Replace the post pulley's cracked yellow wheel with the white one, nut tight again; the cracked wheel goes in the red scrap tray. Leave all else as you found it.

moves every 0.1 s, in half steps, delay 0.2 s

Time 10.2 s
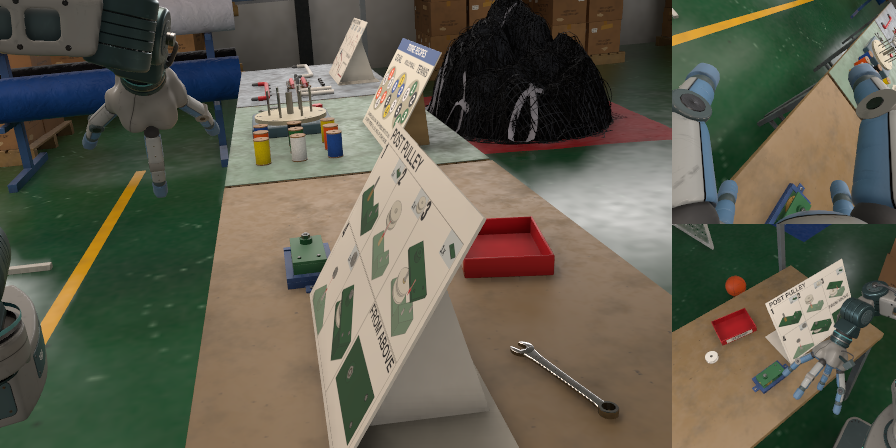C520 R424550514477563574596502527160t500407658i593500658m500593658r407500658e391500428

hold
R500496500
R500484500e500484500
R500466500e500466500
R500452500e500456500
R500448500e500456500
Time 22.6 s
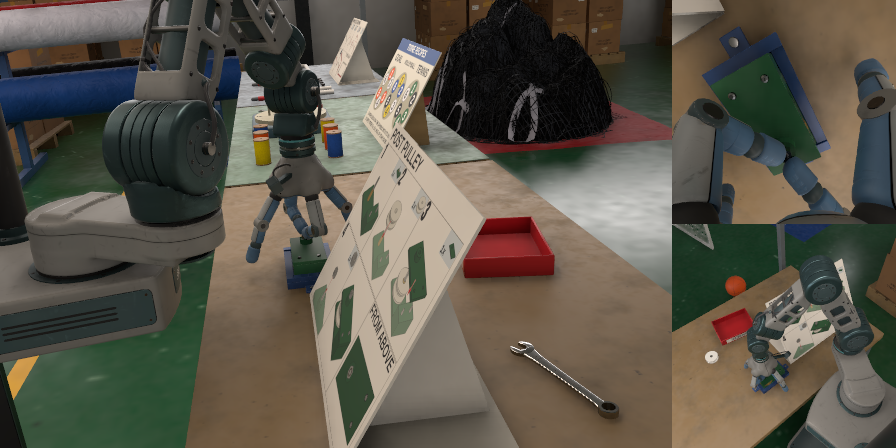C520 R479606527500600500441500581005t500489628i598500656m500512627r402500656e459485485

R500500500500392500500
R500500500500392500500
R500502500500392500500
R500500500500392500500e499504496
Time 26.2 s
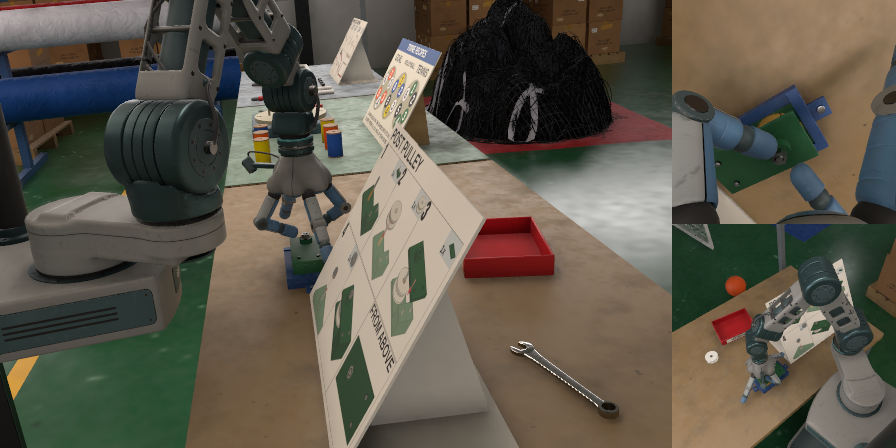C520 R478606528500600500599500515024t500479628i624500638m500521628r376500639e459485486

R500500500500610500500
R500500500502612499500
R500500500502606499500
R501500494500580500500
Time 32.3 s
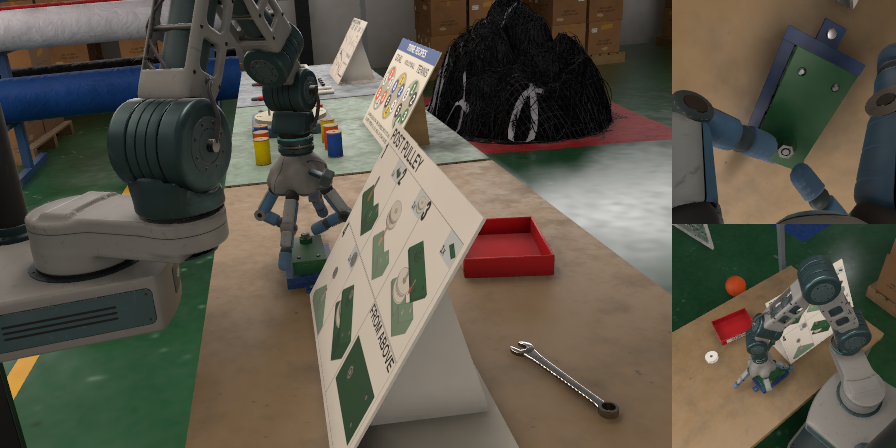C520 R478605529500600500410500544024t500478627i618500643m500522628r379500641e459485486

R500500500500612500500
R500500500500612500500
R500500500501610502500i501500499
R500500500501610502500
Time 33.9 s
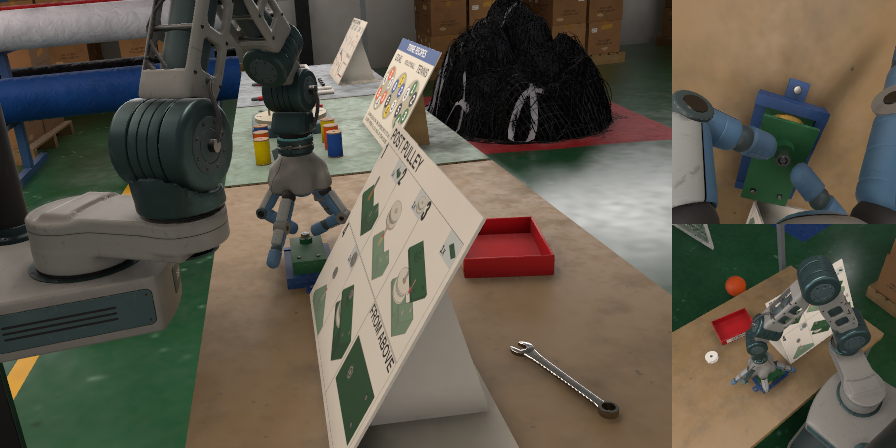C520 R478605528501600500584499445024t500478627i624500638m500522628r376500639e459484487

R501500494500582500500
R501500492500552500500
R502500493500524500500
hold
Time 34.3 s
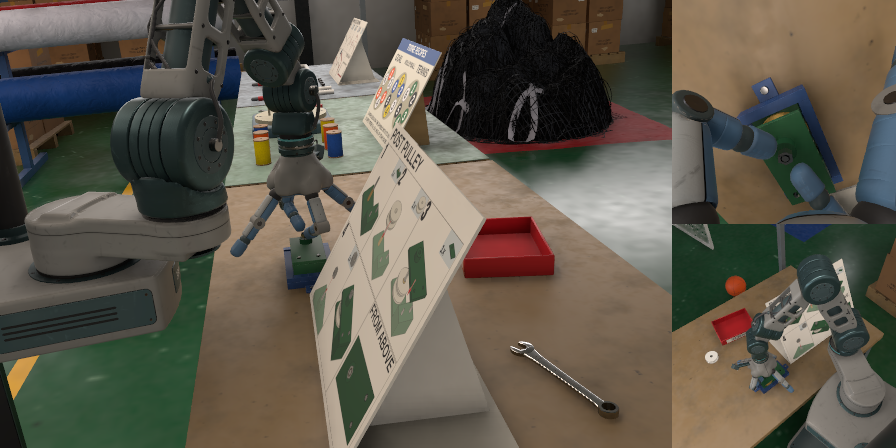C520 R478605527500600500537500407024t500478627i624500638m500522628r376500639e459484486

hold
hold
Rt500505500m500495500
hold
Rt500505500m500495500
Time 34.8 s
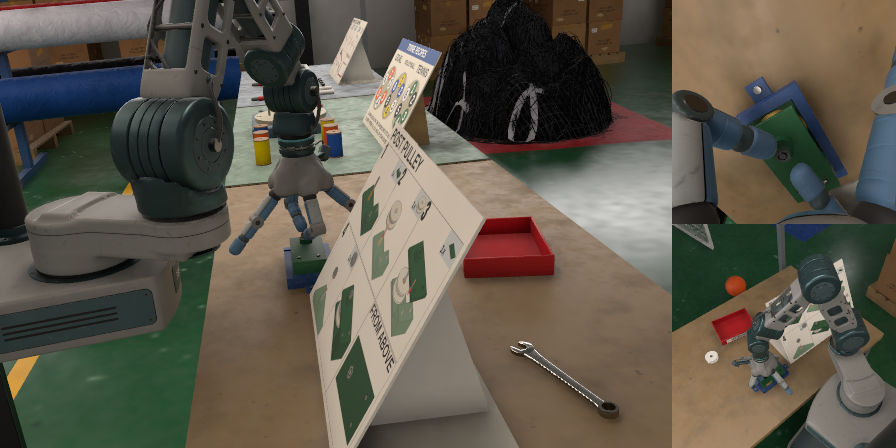C520 R479605527500600500535500406023t500479627i624500638m500521628r376500639e459484486

Rt500505500m500495500
Rt500505500m500495500
Rt500505500m500495500
Rt500505500m500495500
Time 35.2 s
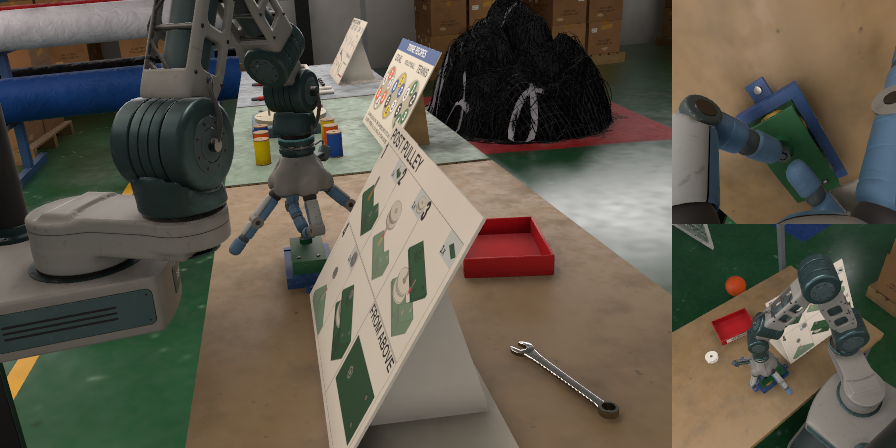C520 R479605527500600500535500406010t500486627i624500638m500515628r376500639e459484486

Rt500499500m500495500
Rt500500499m500499499
Rt500502498i499500501m500497497r501500501
Rt500503498i496500504m500498497r504500503
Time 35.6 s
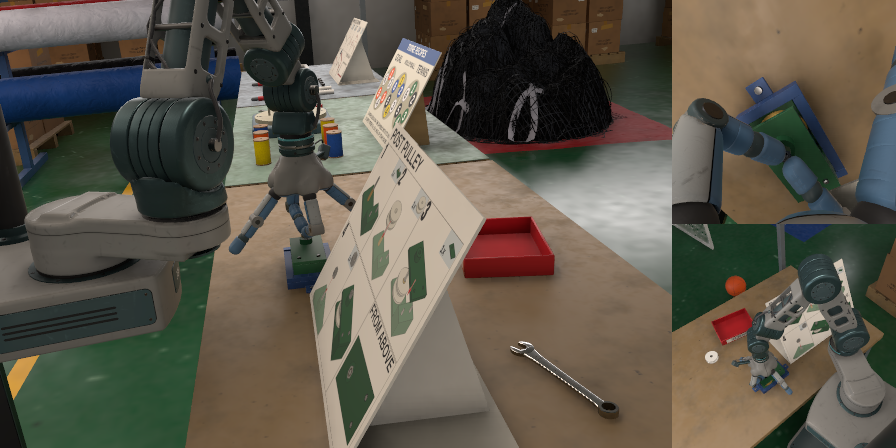C520 R479605527500600500535500406005t500487628i624500638m500511628r376500639e459484486

Rt500503498i494500505r506500505
R500500500500476500500i493500506r506500505
R500500500500434500500t500503498i494500505m500497497r507500505
R500500500500402500500i493500505m500496497r507500505e498502494
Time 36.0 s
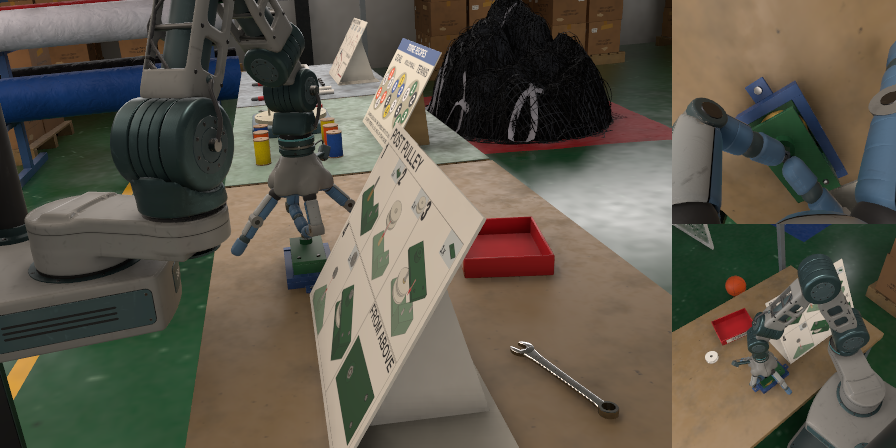C520 R479605527500600500540500409005t500488627i619500643m500512628r381500643e459484486

R500500500500392500500t500503497i493500505m500496496r507500505
R500500500500390500500i493500505r507500505
R500500500500390500500i493500505r507500505
R500500500500390500500i493500505r507500504
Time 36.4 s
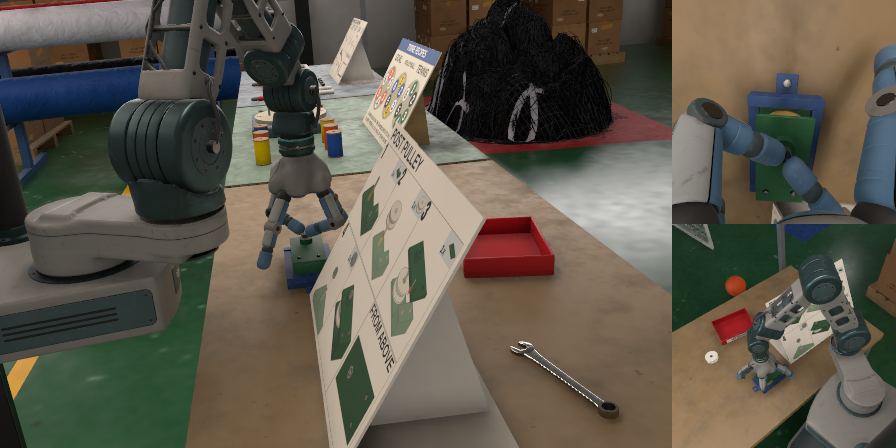C520 R479605527500600500592500461005t500488627i611500648m500512627r389500648e459484486

R500500500500390500500t500503498i495500503r507500504
R500500500500390500500i499500500r506500503
R500500500500392500500i502500499m500496497r506500503
R502500499500392500500i499500500r505500503
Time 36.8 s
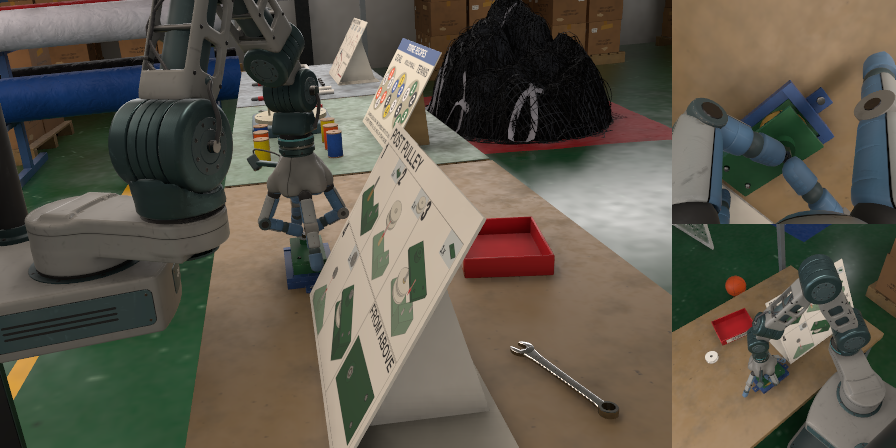C520 R479605527500600500592500540005t500488627i605500653m500512627r397500653e459484486

R502500499499390498500i497500502r504500502
R500500500499390498500i499500501e498506497
R500500500500390500500i498500501
R500500500500392500500i500500499r501500500
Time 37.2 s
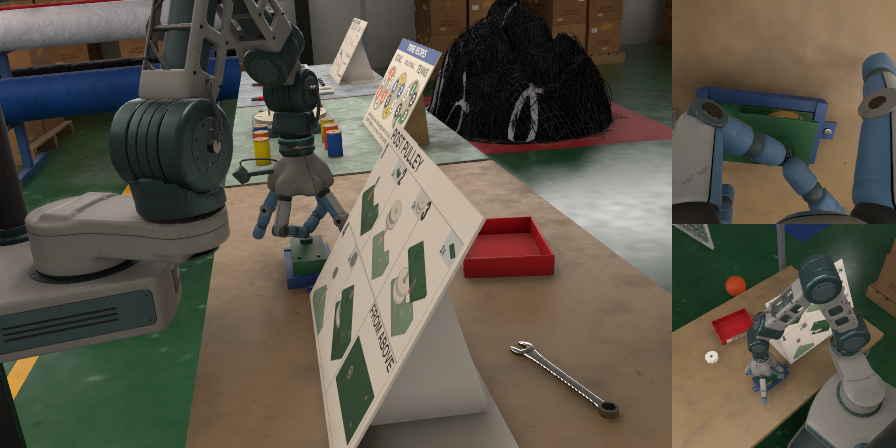C520 R479605527500600500535500594005t500488627i604500653m500512627r402500656e459484485

R500500500500392500500i502500499
R500500500500390500500i499500500
R500500500500390500500i496500502
R500500500499390498500i499500501
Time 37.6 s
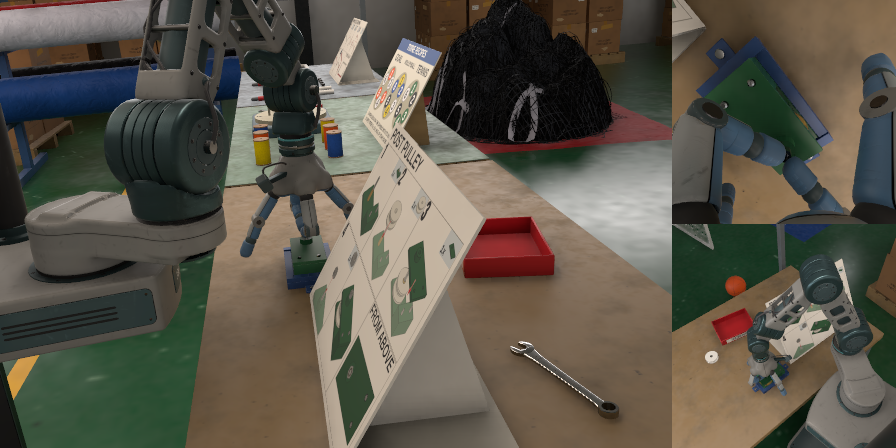C520 R479605527500600500457499590005t500488627i605500652m500512627r403500656e459484485

R500500500499390498500i497500501
R500500500500392500500
R500500500500392500500i501500499
R500500500500390500500i498500501
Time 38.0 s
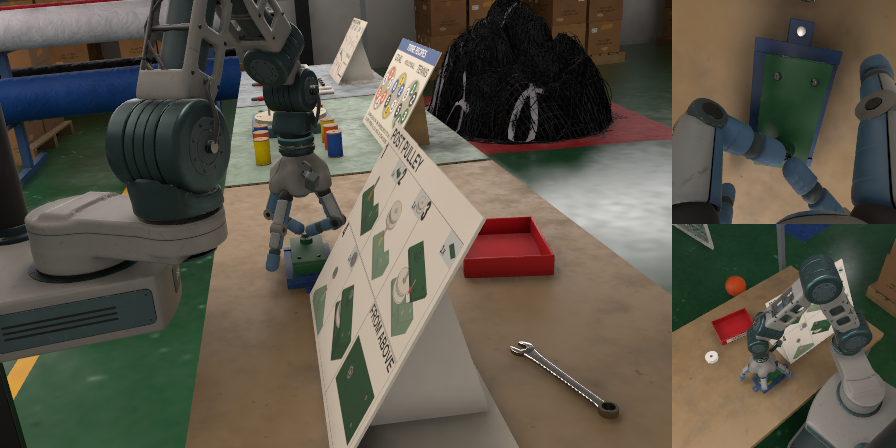C520 R479605527500600500405500532005t500488627i601500654m500512627r403500656e459484485

R500500500500390500500i496500502e498504494
R500500500500390500500i496500502
R500500500502390499500
R500500500500416500500
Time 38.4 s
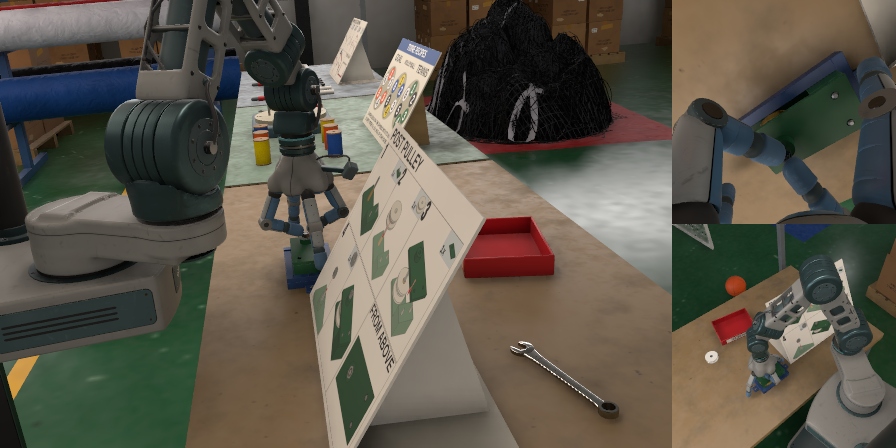C520 R479605527500600500412500453005t500488627i599500655m500512627r403500656e459485485

R500500500500458500500
hold
hold
hold
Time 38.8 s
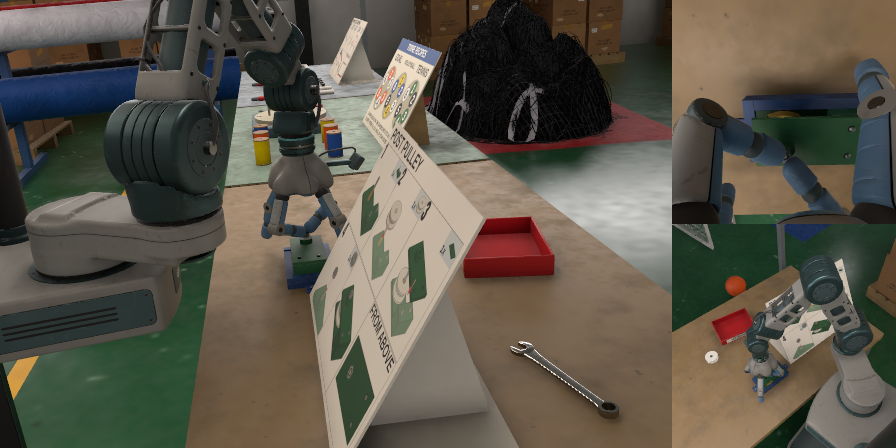C520 R479605527500600500436500423005t500488627i598500656m500512627r403500656e459485485

R498500501500506500500t500502498m500498498
R500500503500514500500t500500501m500500501
R499500506500524500500t500498500m500502500
R499500508500538500500t500495500m500505500
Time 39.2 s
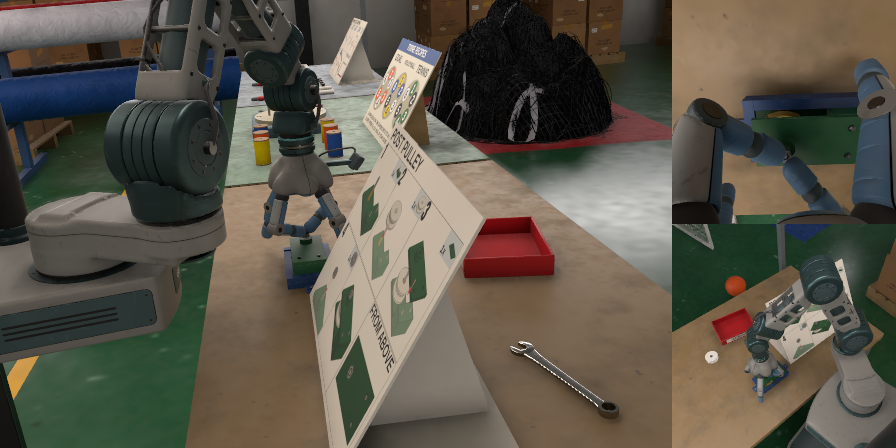C520 R479605527500600500432500426005t500488627i598500656m500512628r403500656e459485485

R498500507500566500500t500490500i507500496m500510500r492500496
R500500503500594500500t500492500i515500491m500510500r483500490
R500500500500608500500i518500489m500506500r482500490
R500502500500612500500i514500490m500501500r486500491
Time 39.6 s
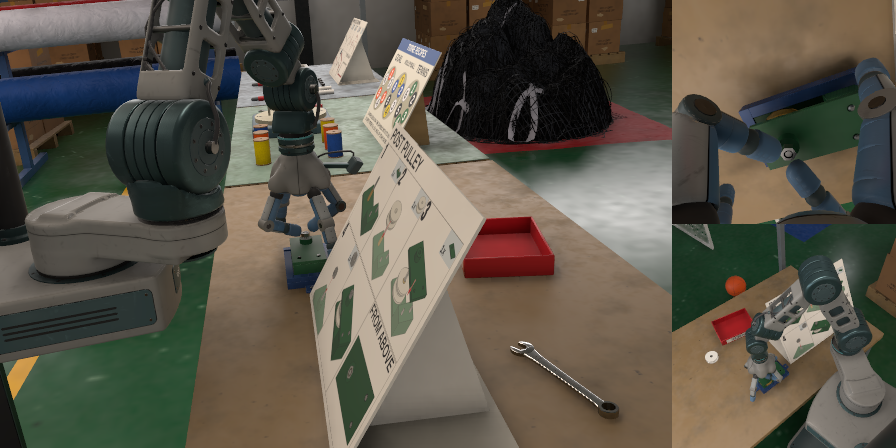C520 R478605528500600500407500464021t500480628i604500653m500520628r397500653e459485486

R500502500500612500500i513500490r489500492e499504496
R500500500500612500500r491500493
R499498498500612500500i506500495
R500500500500610500500i503500497r496500496
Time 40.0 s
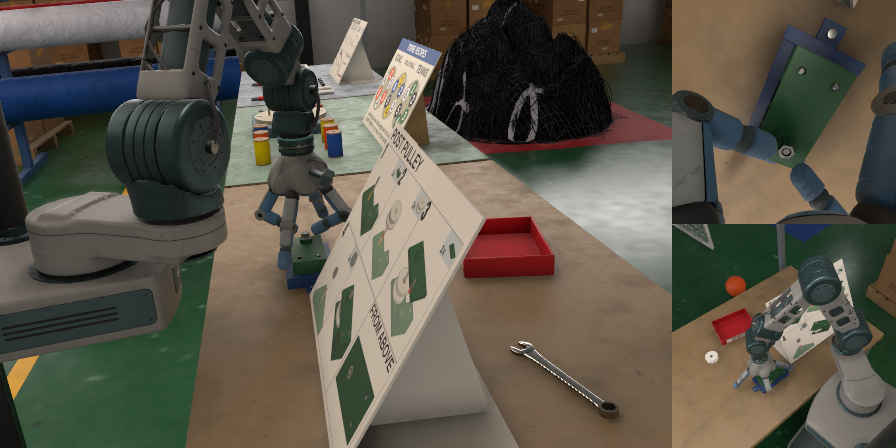C520 R478605528500600500410500544024t500479628i621500641m500521628r381500642e459485485

R500500500500610500500
R500500500500610500500
R500500500501610502500r499500499
R500502500501612502500
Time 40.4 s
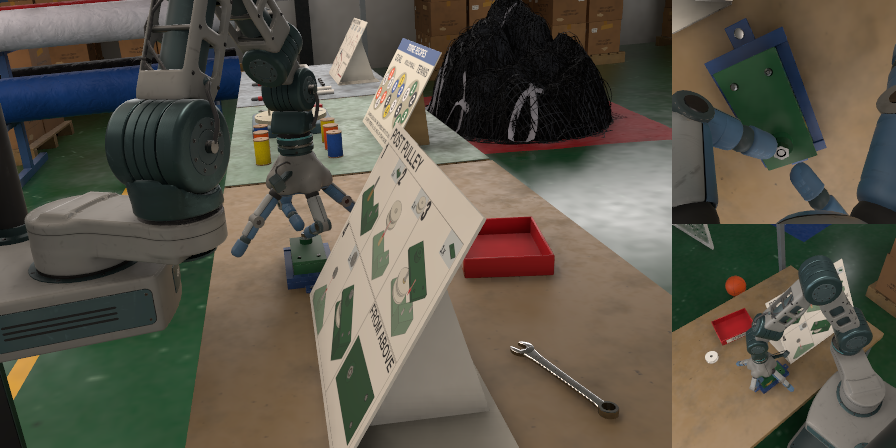C520 R478605528501600500470500596023t500479628i624500638m500521628r377500639e459485486

R500500500500612500500
R500500500498610501500
R500500500500610500500e499506496
R502500499500610500500
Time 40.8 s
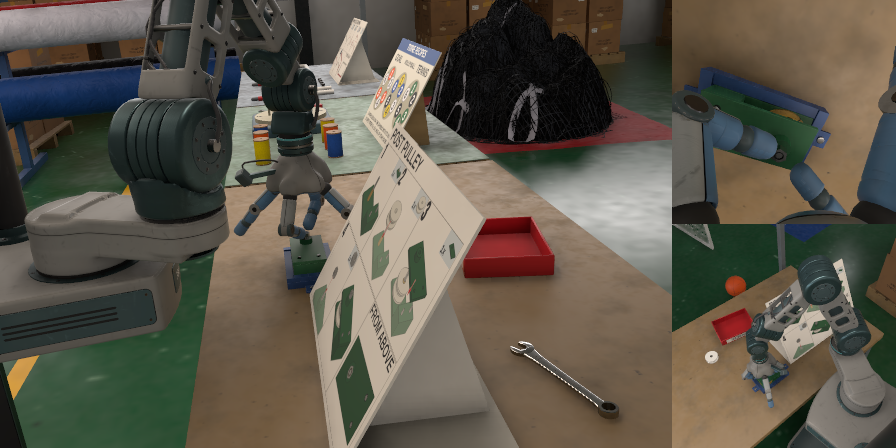C520 R478605528500600500550500587023t500479628i624500638m500521628r376500638e459484487

R499500498501610502500
R498500501501610502500
R500500500500612500500
R502500499500612500500
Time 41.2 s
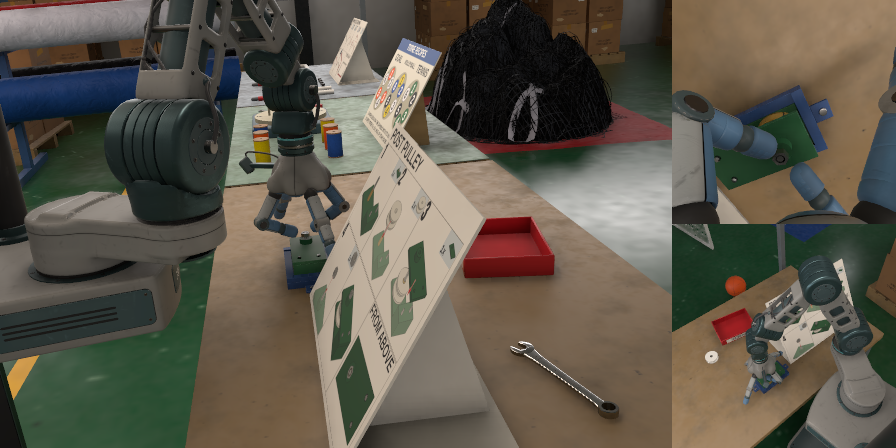C520 R478605528500600500597500524023t500479628i624500638m500521628r376500638e459485486

R500500500500610500500
R500500500500610500500
R500500500500612500500
R500500500500606500500
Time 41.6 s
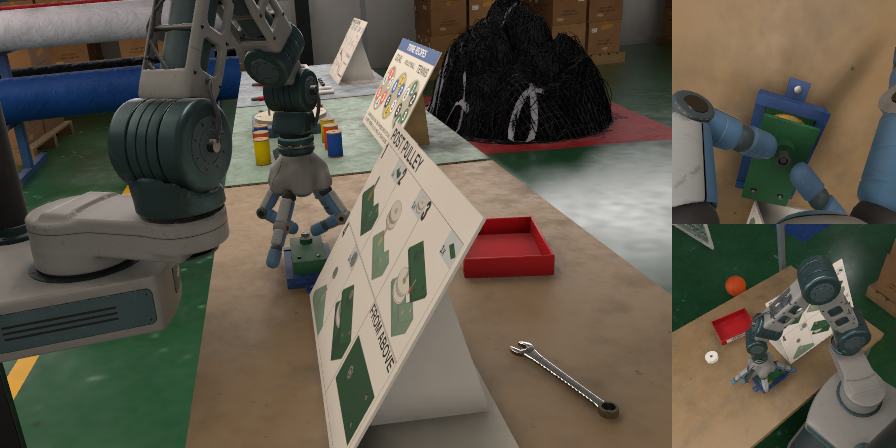C520 R478605528500600500584500445023t500479628i624500638m500521628r376500638e459484486

R502500496500580500500
R501500492500552500500
R501500492500524500500
hold
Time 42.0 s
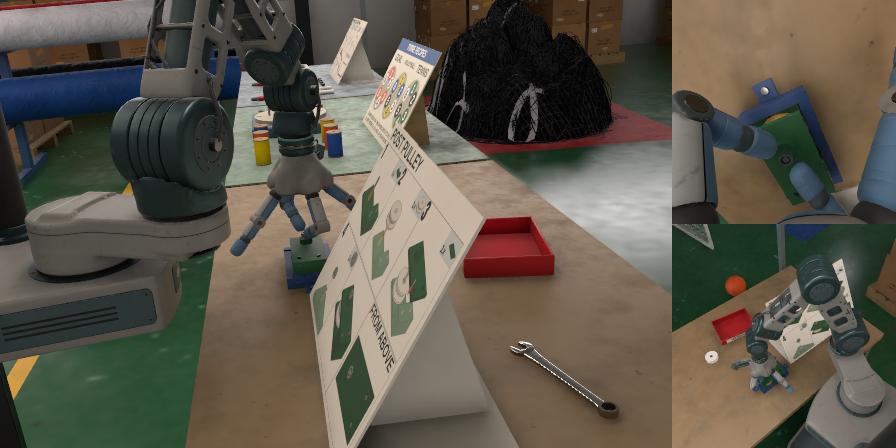C520 R478605527500600500537500407023t500479628i624500638m500521628r376500638e459484486

hold
R500500500500500500500
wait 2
Rt500505500m500495500
hold
Rt500505500m500495500
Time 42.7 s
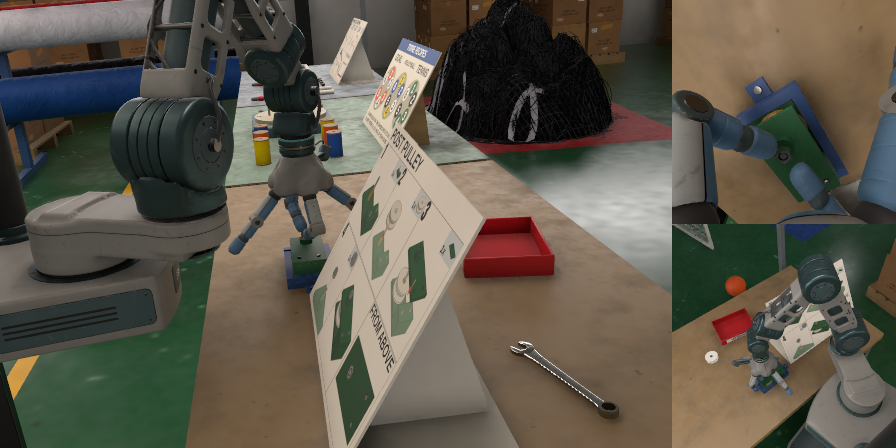C520 R479605527500600500534500406023t500479628i624500638m500521628r376500638e459484486

Rt500505500m500495500
Rt500505500m500495500
Rt500505500m500495500
Rt500500499m500495500
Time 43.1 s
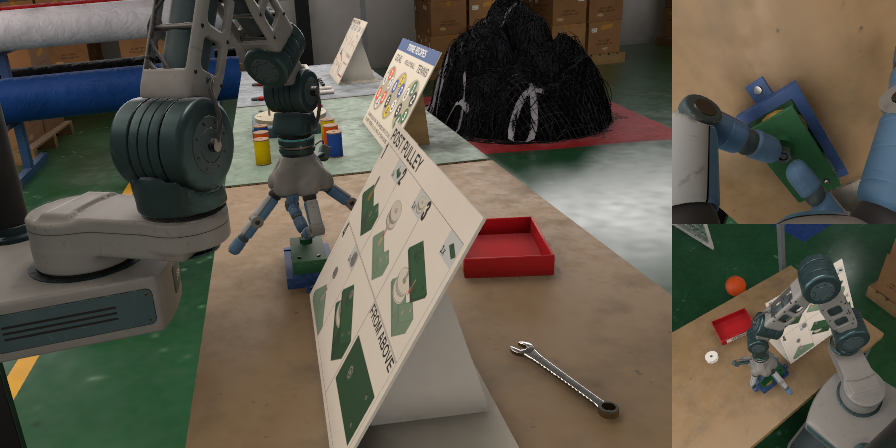C520 R479605527500600500534500406011t500485628i624500638m500515628r376500638e459484486

R500500500t500501499m500499499
Rt500502498i498500502m500498497r501500501
Ri495500504m500498496r504500504
R500500500500492500500i494500505r506500505
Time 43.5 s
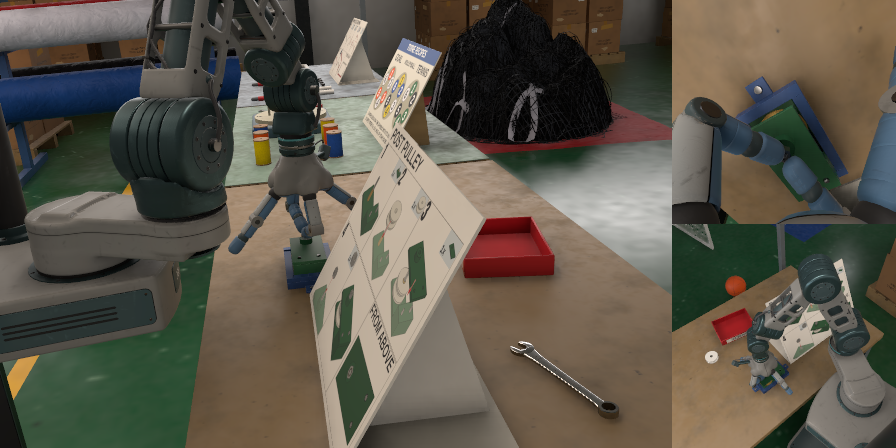C520 R479605527500600500534500406005t500487627i624500638m500512627r376500638e459484486

R500500500500456500500i493500505m500497498r506500505
R500500500500416500500t500502499i494500505r506500505
R500500500500394500500i493500505m500496497r507500505e498504494
R500500500500390500500t500503498i493500505r507500505
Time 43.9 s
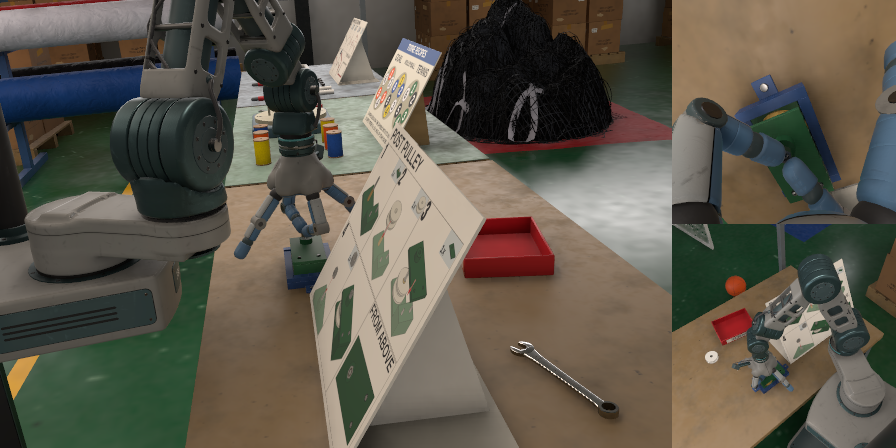C520 R479605527500600500561500421005t500488627i617500644m500512627r383500644e459484486

R500500500500390500500i493500505r507500505
R500502500500390500500i493500505r507500505
R500500500500390500500i493500504r507500505
R500500500500390500500i493500504r505500503
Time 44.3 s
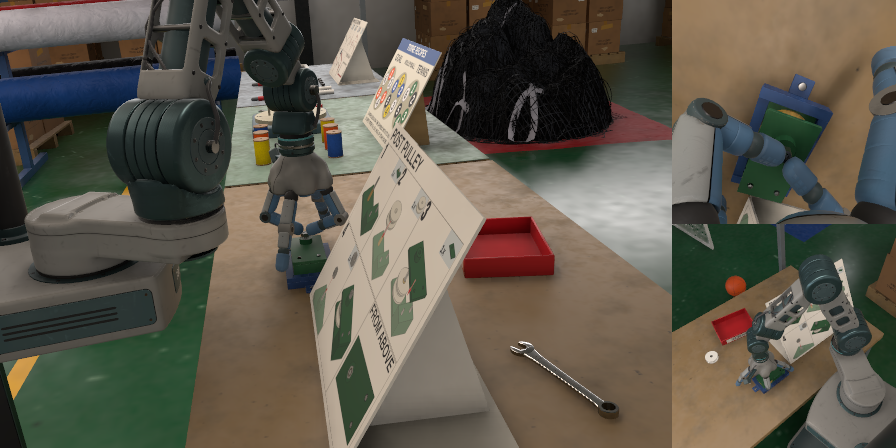C520 R478605527500600500599500490005t500488627i609500650m500512627r390500650e459484485

R500500500500392500500i492500504r501500500
R500500500500392500500i493500503r498500499
R500500500500390500500i494500503r501500500
R500500500500390500500r503500502
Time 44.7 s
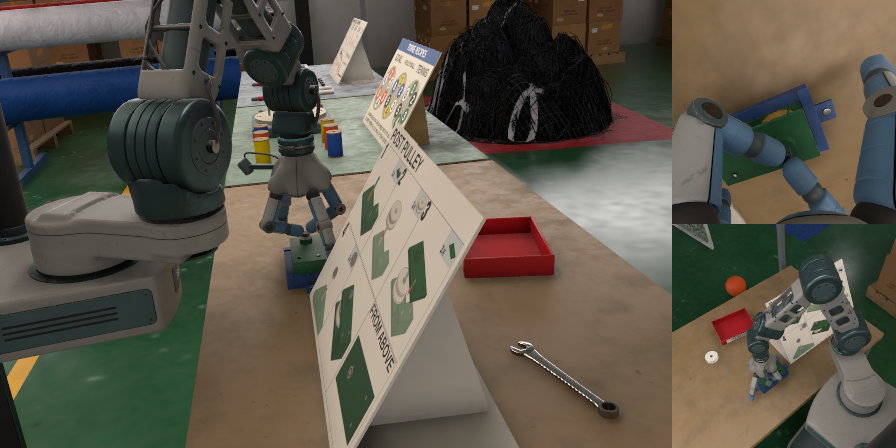C520 R478605527500600500576500564005t500488627i601500654m500512627r394500652e459484485

R500500500500390500500r501500501
R500500500500390500500r502500501e499506496
R500500500500392500500r500500499
R500500500500392500500r498500499
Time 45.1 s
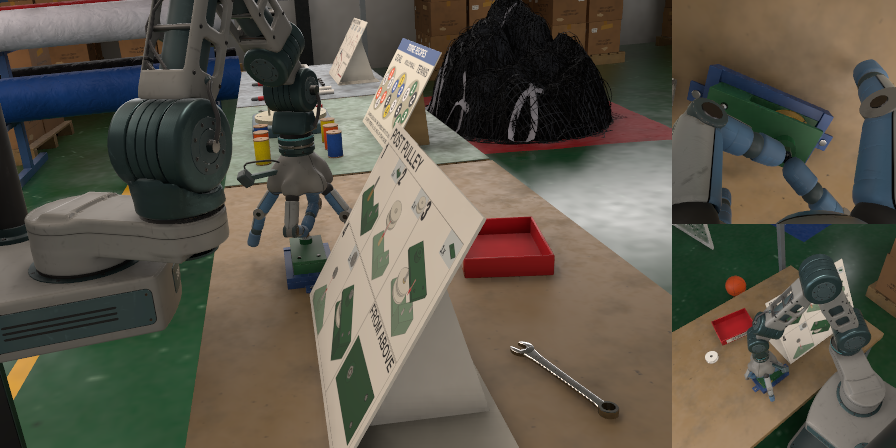C520 R478605527500600500506500600005t500488627i597500656m500512627r395500653e459484485

R500502500499390498500r501500500
R500500500499390498500r504500502
R500500500500390500500r501500501
R500500500500390500500r503500501
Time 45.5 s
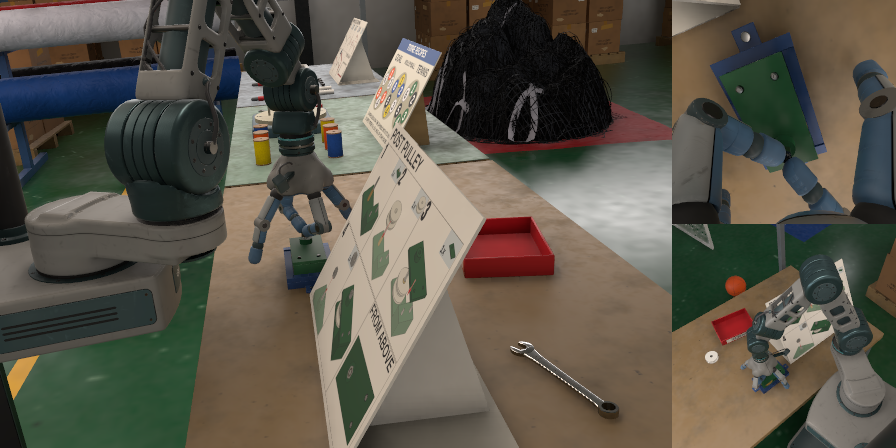C520 R478605527500600500432500574005t500488627i597500656m500512627r397500653e459484485

R500500500500392500500
R500500500500392500500r499500499
R500500500500390500500r502500501
R500500500502390499500r504500502
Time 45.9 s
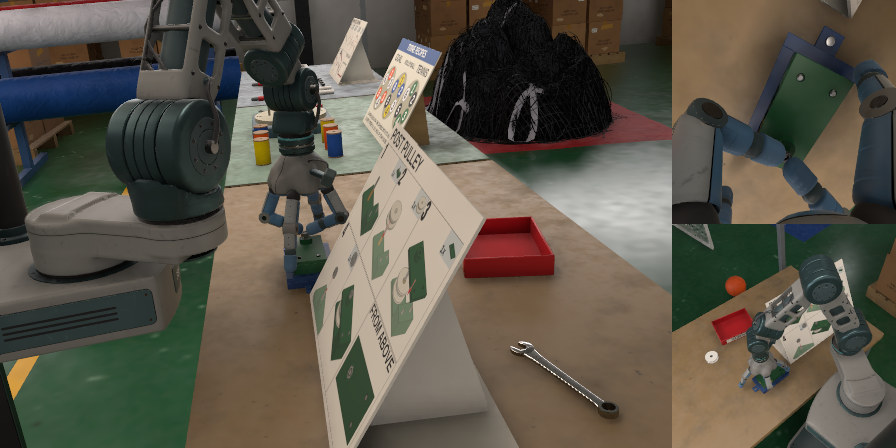C520 R479605527500600500400500503005t500488627i597500656m500512627r399500654e459484485

R500500500502390499500r504500502
R500500500500398500500e499508496
R500500500500436500500
R500500500500476500500
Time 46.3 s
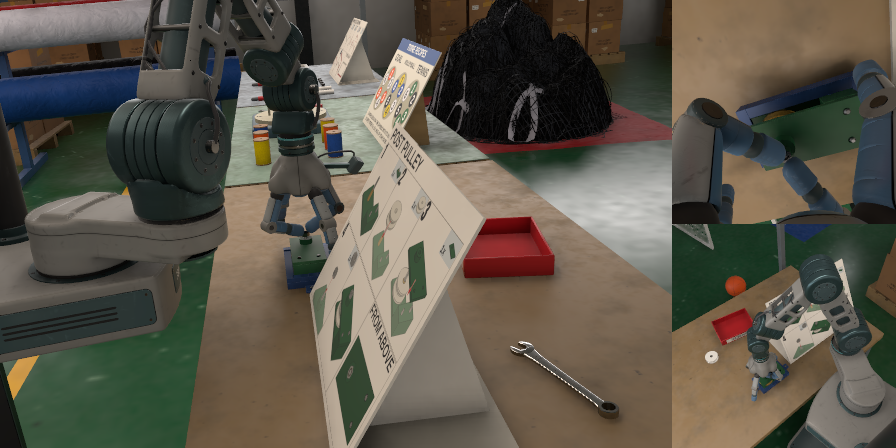C520 R479605527500600500428500431005t500488627i597500656m500512627r401500656e459485485

hold
hold
R500502500500506500500t500502499m500497498r501500500
R500502503500514500500t500501499m500499499
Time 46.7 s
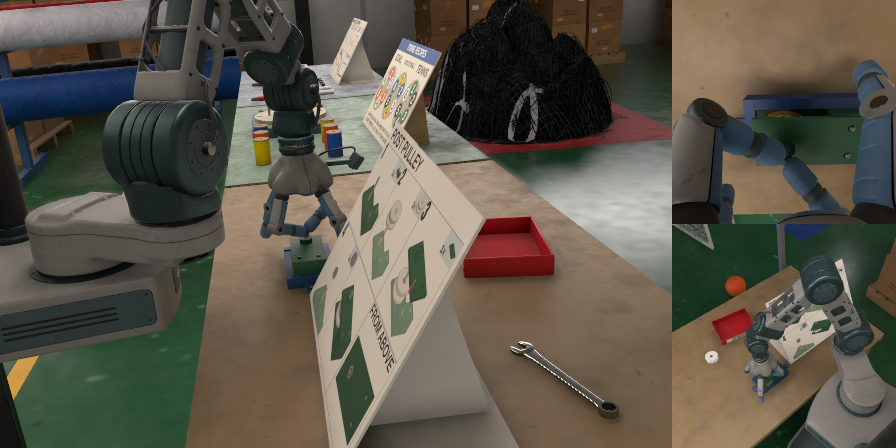C520 R479605527500600500436500423005t500488627i597500656m500512627r402500656e459485484

R499500506500524500500t500499500m500501500r499500500
R499500508500538500500t500496500m500503500r499500500
R498500507500568500500t500494500m500506500
R500502503500596500500t500492500i513500493m500509500r488500493
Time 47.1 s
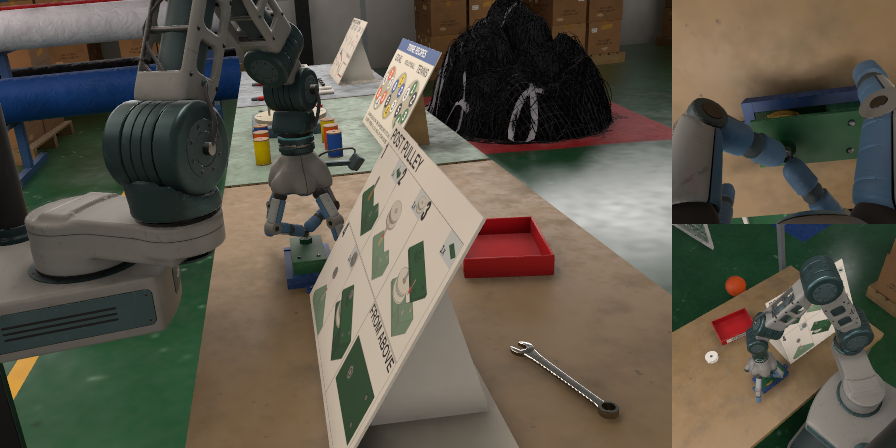C520 R478605528500600500424500436007t500487627i597500656m500513627r401500656e459485485

R500502500500608500500i515500492r482500488
R500500500500610500500i517500490m500504500r482500488
R500498500500612500500i514500490r486500490
R500500500500612500500i513500490r491500493
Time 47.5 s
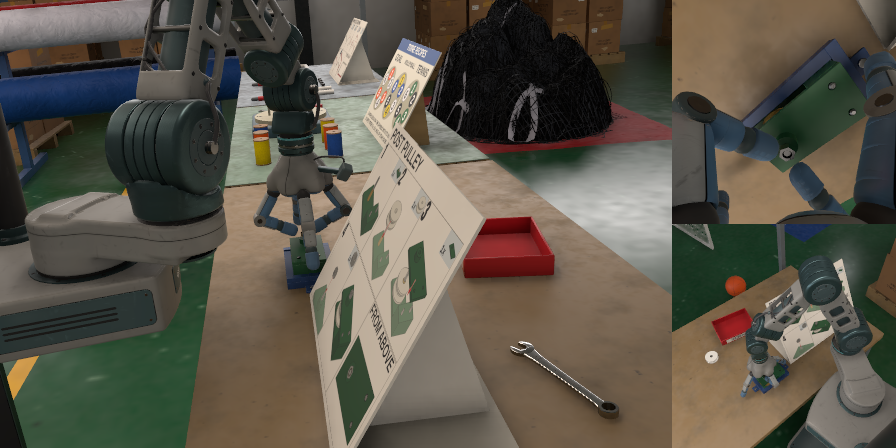C520 R478605528500600500400500504023t500480627i611500649m500521627r387500647e459485486

R500500500500612500500r493500494
R500500500500612500500
R500500500500610500500t500499500e499504496
R500500500500610500500i501500499
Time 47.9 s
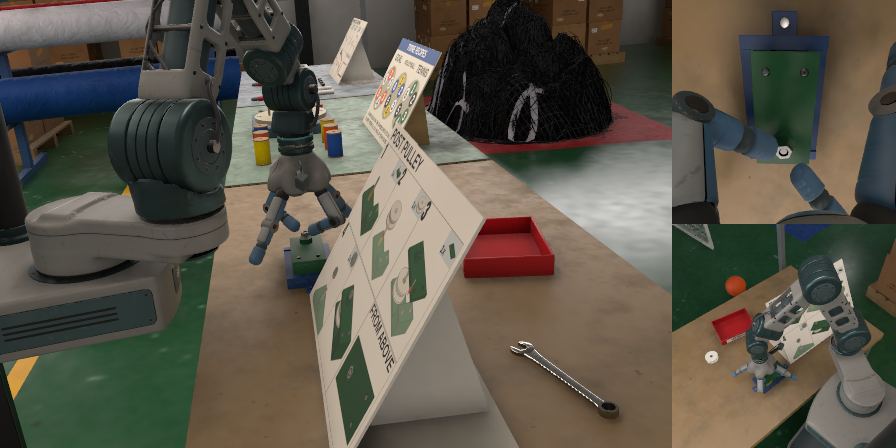C520 R478605528500600500435500576023t500479627i623500639m500522627r377500639e459484486

R499500498500610500500i501500499
R500500500501610502500
R500500500501612502500
R500500500500612500500
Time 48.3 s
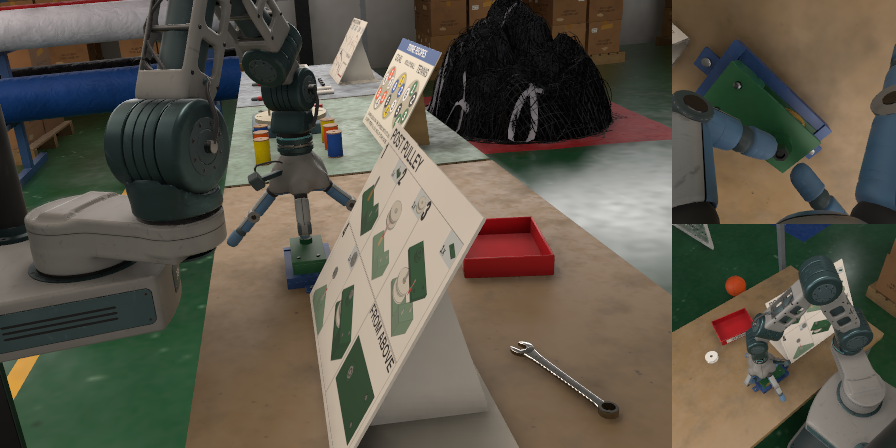C520 R478605528500600500511500599024t500478627i624500639m500522627r376500638e459485486

R500500500500610500500
R500500500500610500500
R500500500501610502500
R500500500501610502500
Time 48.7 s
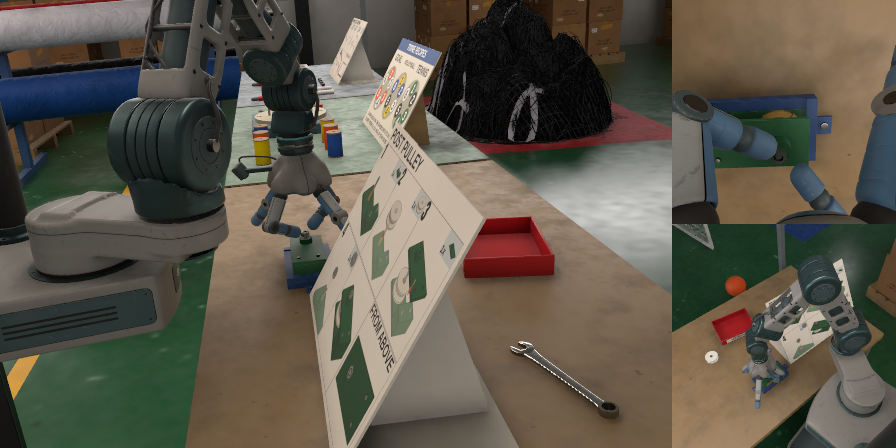C520 R478605528500600500580500560024t500478627i624500638m500522627r376500638e459484486

R500500500500612500500e498504494
R500500500500612500500
R499500498500610500500
R500500500500610500500
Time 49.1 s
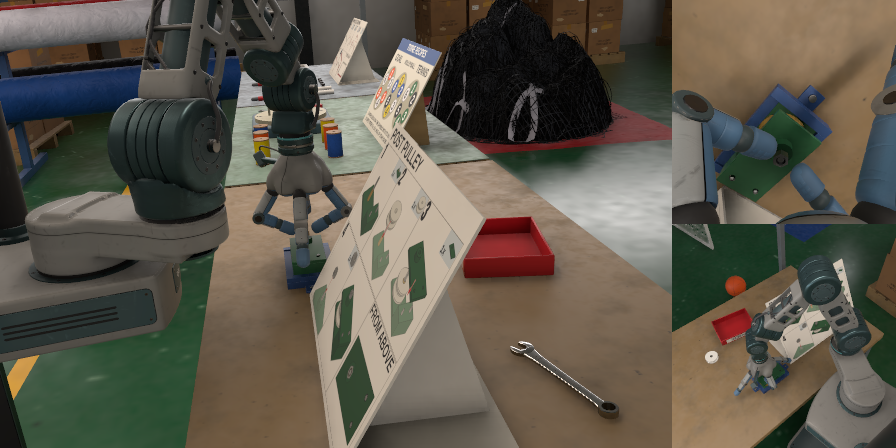C520 R478605528500600500598500482024t500478627i624500638m500522627r376500638e459485486

R500500500500610500500
R502500499500606500500
R502500496500582500500
R502500493500552500500
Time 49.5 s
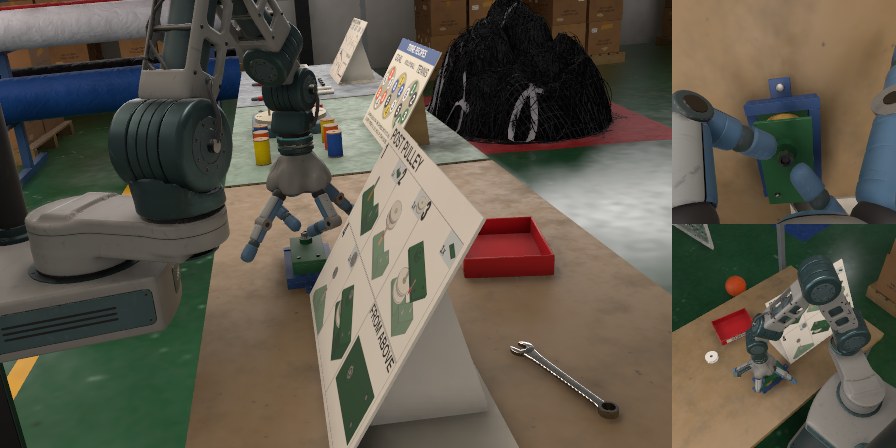C520 R478605528500600500556500417024t500478627i624500638m500522627r376500638e459484486

R501498492500524500500
hold
R500500500
hold
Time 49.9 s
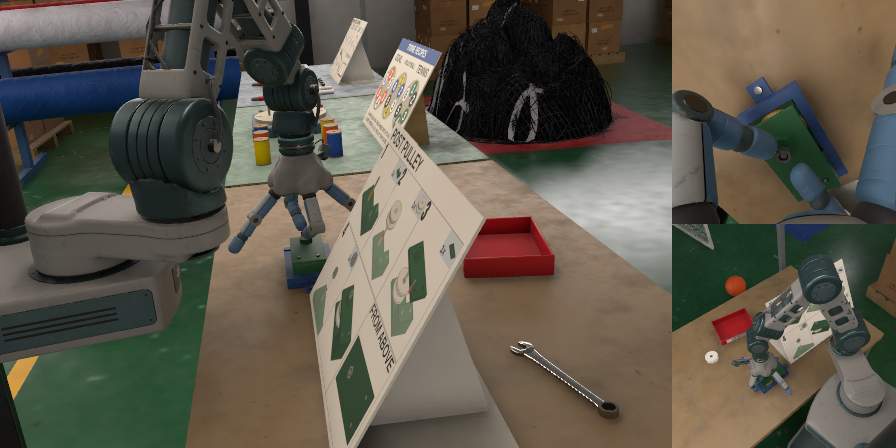C520 R479605527500600500534500406024t500478627i624500638m500522627r376500638e459484486

hold
hold
Rt500505500m500495500
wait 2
Rt500505500m500495500
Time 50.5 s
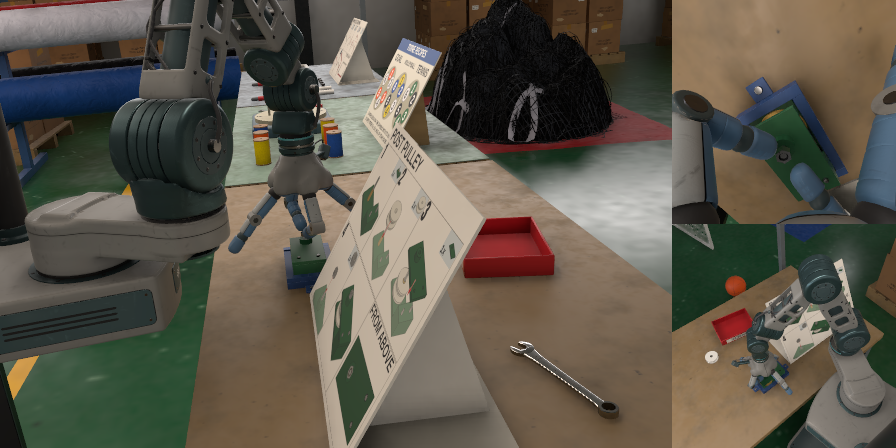C520 R479605527500600500534500406020t500481627i624500638m500520627r376500638e459484486

Rt500505500m500495500
Rt500505500m500495500
Rt500505500m500495500
Rt500499500m500495500
